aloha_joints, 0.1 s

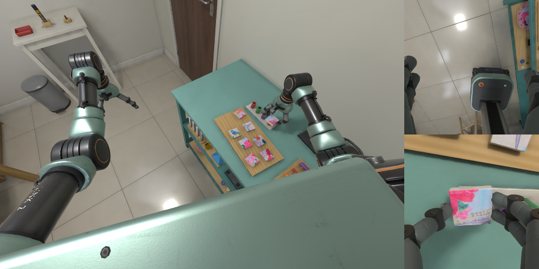R joints 14 38 82 37 -97 -30, 477 -481 77, 1 0 -100, 91 42 1, 46, tips 0 -31 145, 12 31 147, -12 31 147. L joints 51 0 52 0 -103 90, 656 236 161, 0 0 -100, 0 -100 0, 126, tips 0 75 145, 12 -74 147, -12 -74 147. Torso joints 782. Base. Camera 119 -18 727, 48 -12 -87, -25 -97 0
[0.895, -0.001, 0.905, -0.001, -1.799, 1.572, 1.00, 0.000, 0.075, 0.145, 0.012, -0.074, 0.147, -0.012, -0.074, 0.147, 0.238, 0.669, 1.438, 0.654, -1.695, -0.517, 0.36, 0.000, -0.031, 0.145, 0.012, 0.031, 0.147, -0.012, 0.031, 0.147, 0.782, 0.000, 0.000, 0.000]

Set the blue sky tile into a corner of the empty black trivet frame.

[0.895, -0.001, 0.905, -0.002, -1.799, 1.572, 1.00, 0.000, 0.075, 0.145, 0.012, -0.074, 0.147, -0.012, -0.074, 0.147, 0.170, 0.814, 1.391, 0.801, -1.607, -0.523, 0.24, 0.000, -0.023, 0.143, 0.012, 0.024, 0.146, -0.012, 0.025, 0.145, 0.782, 0.000, 0.000, 0.000]
